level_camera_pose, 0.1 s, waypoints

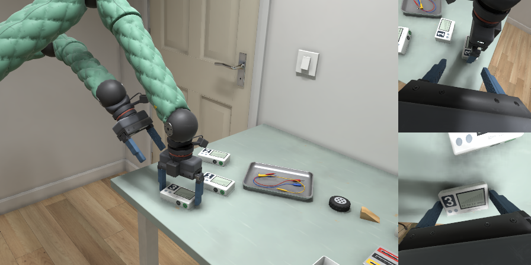R -35 569 846, 0 100 0, 85 0 -53, 110. L -123 483 928, 60 71 -37, -53 0 -85, 82. Camera 592, 1 41 91, 100 -3 0
R491642462500600500585500447110 L469621482560571463447500415082

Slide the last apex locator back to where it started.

R491643462500600500585500448110 L469621482560570463447501415082
